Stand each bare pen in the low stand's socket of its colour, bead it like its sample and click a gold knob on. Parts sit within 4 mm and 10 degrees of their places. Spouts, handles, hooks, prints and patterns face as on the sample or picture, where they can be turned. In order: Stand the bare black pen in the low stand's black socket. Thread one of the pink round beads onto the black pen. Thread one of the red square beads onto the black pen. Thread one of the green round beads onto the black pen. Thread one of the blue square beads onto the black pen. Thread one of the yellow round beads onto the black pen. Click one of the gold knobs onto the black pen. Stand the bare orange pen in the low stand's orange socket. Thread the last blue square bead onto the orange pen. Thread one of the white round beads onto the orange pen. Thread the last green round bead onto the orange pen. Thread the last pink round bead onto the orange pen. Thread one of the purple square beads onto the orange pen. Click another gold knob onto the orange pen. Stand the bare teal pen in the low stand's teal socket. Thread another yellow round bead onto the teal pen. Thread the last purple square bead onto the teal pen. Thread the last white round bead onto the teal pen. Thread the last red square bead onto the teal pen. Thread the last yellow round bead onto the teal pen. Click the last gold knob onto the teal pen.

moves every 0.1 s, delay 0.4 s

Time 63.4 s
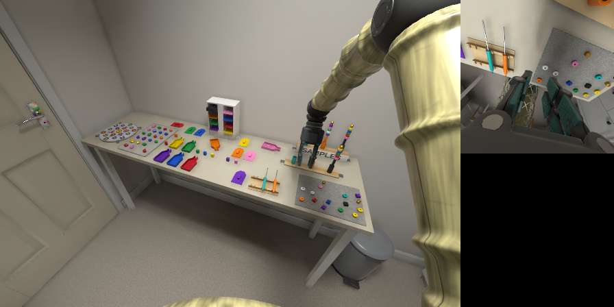C539 R576629398485589458594500467031e565503330

R475527496494500503500
R484520498497500501500
R492510499499500500500
hold
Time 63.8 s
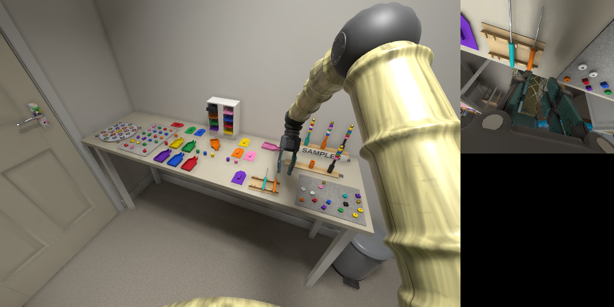C539 R557639395481579442595501469031e558515338

hold
hold
R501510499
R501518499
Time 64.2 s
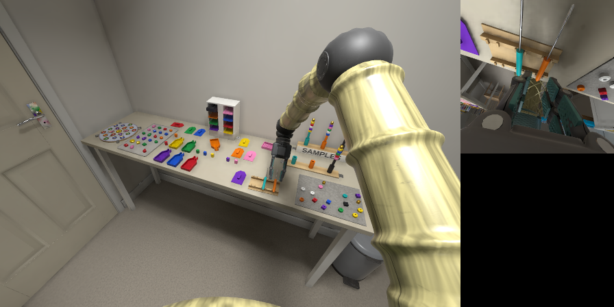C539 R553645395480577440595501469031e557520341

R501519500
R501512500
R500505499
hold
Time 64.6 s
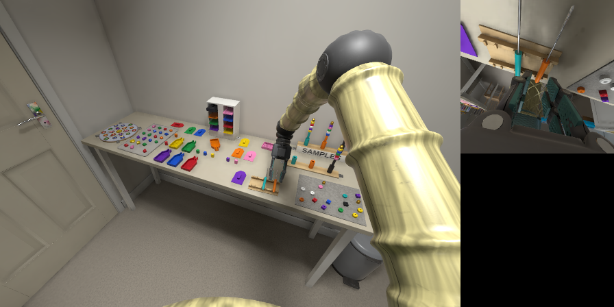C539 R553649395480577440595501469031e557522342

R499500500500500500469
hold
R500500500
hold
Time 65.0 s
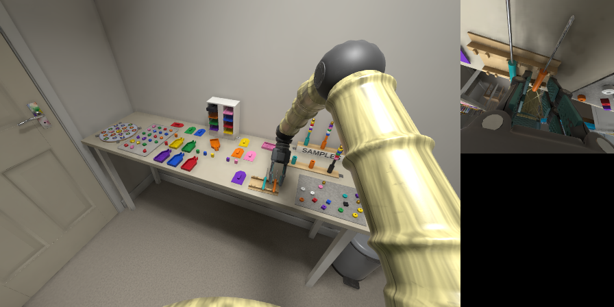C539 R553652395480577440595501469031e557524343

hold
hold
R500490499502500500500
R501480500505500499500
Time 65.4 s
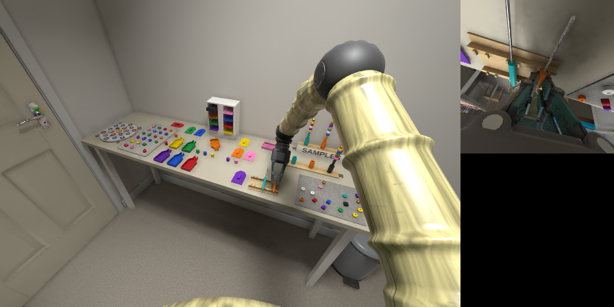C539 R553652395480577440595501469011e557524343

R506472501510499497500
R511471503514499496500
R518477506517498495500
R523485507517498495500
R525491508517498495500
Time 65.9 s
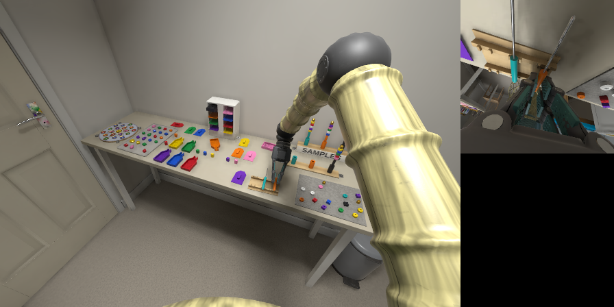C539 R554647395481581444595501469011e556516339

R525492509518498495500
R525492509518499495500
R525492508518499495500
R525493508518498495500
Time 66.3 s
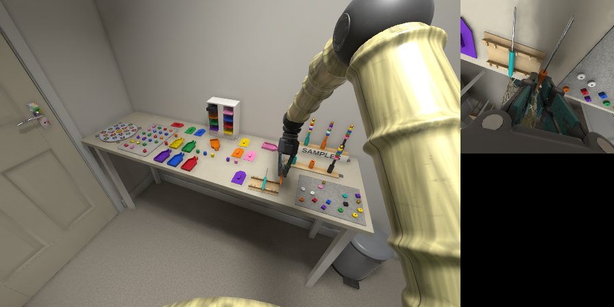C539 R562638397488593465596502472011e557501330

R525492509518498495500
R525492508517499495500
R526492508517500495500
R525493508518500495500
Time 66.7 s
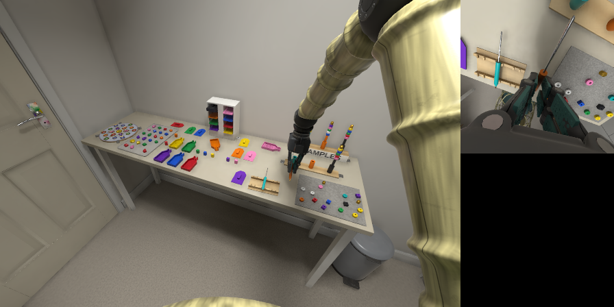C539 R573636401495600491597502475011e559492322

R525493509518500494500
R525493509518501494500
R525493509518502495500
R524495509517503495500
